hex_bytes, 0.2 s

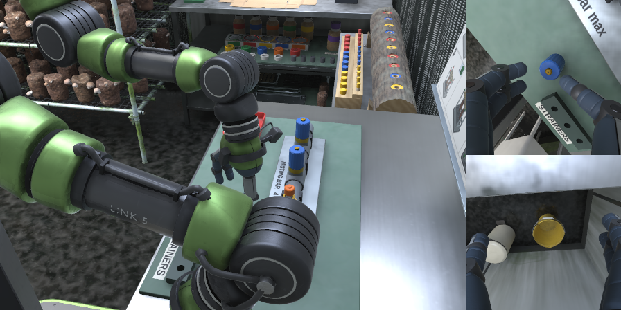R -42 530 294, 0 100 0, 98 0 -21, 126, tips 0 -75 146, 12 74 147, -12 74 147. L -23 535 644, -18 94 29, 49 34 -80, 38, tips 0 28 145, 12 -27 146, -12 -27 147. Base. Camera 617, -2 58 81, 100 4 0

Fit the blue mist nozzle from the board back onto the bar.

8008008008008008000008008008008008008008008008007FA820861800800800B24800800800800800800800800800800800800
